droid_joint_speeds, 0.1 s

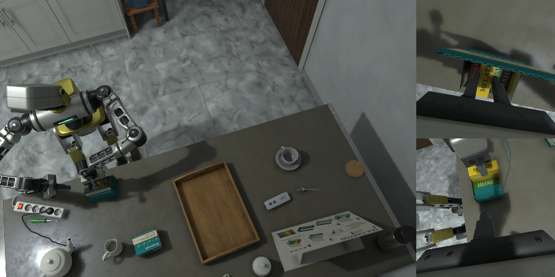R joints 66 63 -69 124 97 -64 -29, 368 -126 137, 5 57 -82, 100 -10 0, 0. L joints 90 20 -96 105 83 -87 81, 398 31 102, 10 5 -99, -9 -99 -6, 29. Torso joints 335. Base. Camera 1165 413 1784, -42 13 -90, 37 93 -4

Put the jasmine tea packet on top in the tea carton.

[0.01, -0.03, 0.00, -0.01, -0.01, -0.02, 0.02, 1.00, -0.15, 0.15, -0.04, 0.03, -0.11, 0.20, -0.09, 0.80, -0.001, 0.000, 0.000, 0.00]
